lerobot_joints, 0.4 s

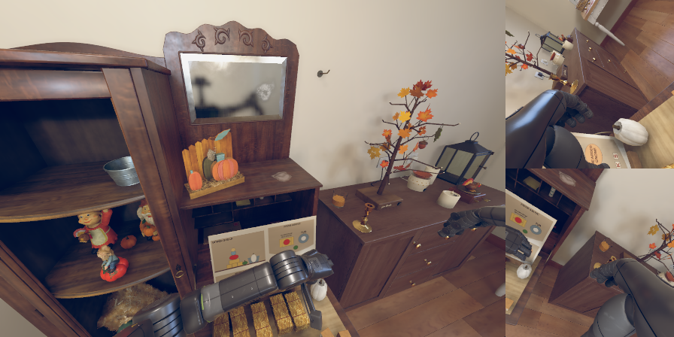R joints 62 104 -33 125 101 -75 20, 314 -399 486, 0 0 -100, 99 14 0, 96, tips 15 -12 123, 21 106 124, 4 106 125, -13 107 122, -28 104 102. L joints 44 3 -66 94 23 -60 2, 433 -174 203, 35 -6 -93, -35 92 -19, 68, tips 15 -5 124, 21 -88 126, 4 -88 126, -13 -89 122, -27 -91 109. Torso joints 378. Base. Camera 83 3 768, 89 6 -45, 7 -100 0
{"right_j1.pos": 62.4, "right_j2.pos": 104.5, "right_j3.pos": -33.4, "right_j4.pos": 125.4, "right_j5.pos": 101.1, "right_j6.pos": -74.7, "right_j7.pos": 20.1, "right_grip.pos": 100, "right_thumb_x.pos": 14.9, "right_thumb_y.pos": -12.1, "right_thumb_z.pos": 123.1, "right_index_x.pos": 21.1, "right_index_y.pos": 105.7, "right_index_z.pos": 124.2, "right_middle_x.pos": 4.0, "right_middle_y.pos": 106.3, "right_middle_z.pos": 125.3, "right_ring_x.pos": -12.5, "right_ring_y.pos": 106.7, "right_ring_z.pos": 121.6, "right_little_x.pos": -28.1, "right_little_y.pos": 104.4, "right_little_z.pos": 102.2, "left_j1.pos": 44.2, "left_j2.pos": 2.6, "left_j3.pos": -66.5, "left_j4.pos": 93.5, "left_j5.pos": 22.6, "left_j6.pos": -59.9, "left_j7.pos": 2.2, "left_grip.pos": 70, "left_thumb_x.pos": 14.9, "left_thumb_y.pos": -5.4, "left_thumb_z.pos": 124.0, "left_index_x.pos": 20.7, "left_index_y.pos": -87.6, "left_index_z.pos": 125.9, "left_middle_x.pos": 3.9, "left_middle_y.pos": -88.5, "left_middle_z.pos": 125.6, "left_ring_x.pos": -12.7, "left_ring_y.pos": -88.8, "left_ring_z.pos": 121.5, "left_little_x.pos": -27.1, "left_little_y.pos": -90.6, "left_little_z.pos": 108.7, "t1.pos": 378.1, "forward.pos": 0.0, "left.pos": 0.0, "turn_left.pos": 0.0}

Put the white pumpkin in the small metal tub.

{"right_j1.pos": 62.4, "right_j2.pos": 104.4, "right_j3.pos": -33.2, "right_j4.pos": 125.5, "right_j5.pos": 101.1, "right_j6.pos": -74.8, "right_j7.pos": 20.3, "right_grip.pos": 100, "right_thumb_x.pos": 14.9, "right_thumb_y.pos": -12.0, "right_thumb_z.pos": 123.1, "right_index_x.pos": 21.1, "right_index_y.pos": 105.6, "right_index_z.pos": 124.3, "right_middle_x.pos": 3.9, "right_middle_y.pos": 106.3, "right_middle_z.pos": 125.3, "right_ring_x.pos": -12.6, "right_ring_y.pos": 106.7, "right_ring_z.pos": 121.6, "right_little_x.pos": -28.1, "right_little_y.pos": 104.3, "right_little_z.pos": 102.2, "left_j1.pos": 49.5, "left_j2.pos": -3.2, "left_j3.pos": -77.8, "left_j4.pos": 76.3, "left_j5.pos": 24.5, "left_j6.pos": -46.1, "left_j7.pos": 4.1, "left_grip.pos": 71, "left_thumb_x.pos": 14.9, "left_thumb_y.pos": -5.3, "left_thumb_z.pos": 124.5, "left_index_x.pos": 20.7, "left_index_y.pos": -87.8, "left_index_z.pos": 125.9, "left_middle_x.pos": 3.9, "left_middle_y.pos": -88.6, "left_middle_z.pos": 125.6, "left_ring_x.pos": -12.7, "left_ring_y.pos": -88.6, "left_ring_z.pos": 121.5, "left_little_x.pos": -27.1, "left_little_y.pos": -90.6, "left_little_z.pos": 108.7, "t1.pos": 378.1, "forward.pos": -0.1, "left.pos": 0.0, "turn_left.pos": 0.0}
